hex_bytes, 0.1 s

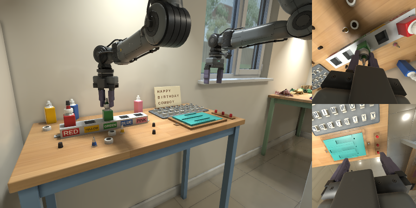R 316 64 871, 0 100 0, 85 0 52, 94. L -214 158 676, 0 100 -1, -99 0 15, 30. Base. Camera 269, 0 22 98, 100 -2 0

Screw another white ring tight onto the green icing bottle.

8008008008008008000008007FD8077FD7F5AA7C3E800800800
